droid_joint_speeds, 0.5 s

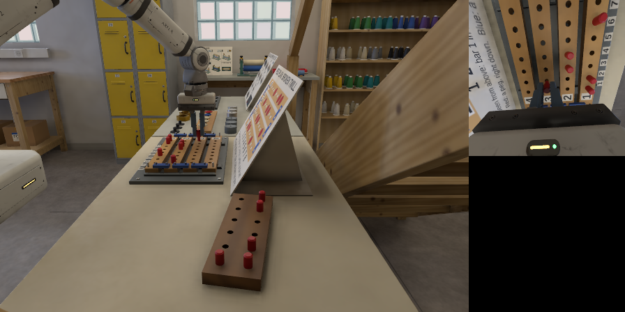R joints -46 49 80 0 51 136, 503 462 68, 0 0 -100, -100 0 0, 13. Torso joints 536. Camera 636 -512 348, -2 94 -35, 100 2 -1

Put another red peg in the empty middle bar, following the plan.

[0.00, 0.03, 0.01, 0.00, -0.04, 0.00, 1.00, 0.000]
